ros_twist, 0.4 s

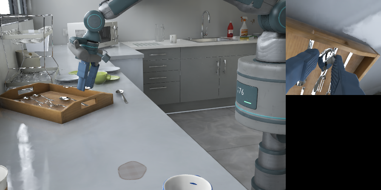R 807 -85 102, 24 -5 -97, 69 71 14, 27. Camera 867 1045 371, -24 -93 -27, -97 26 -3

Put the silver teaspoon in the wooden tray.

twist: {linear: {x: 0.013, y: -0.218, z: -0.041}, angular: {x: 0.01, y: 0.00, z: -0.24}}
gripper: {position: 0.000}
